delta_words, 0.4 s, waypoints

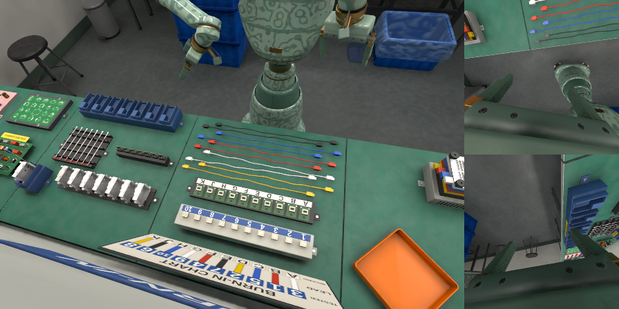R -236 633 803, -56 82 16, -29 -1 -96, 110. L 284 486 605, 16 99 0, -80 13 59, 110. Base. Camera 818, -8 86 51, 100 9 0

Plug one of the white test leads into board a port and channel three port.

R right 0 L left 18 down 112 away 31 tipaway 11 cw 49 tipright 22 B500500500
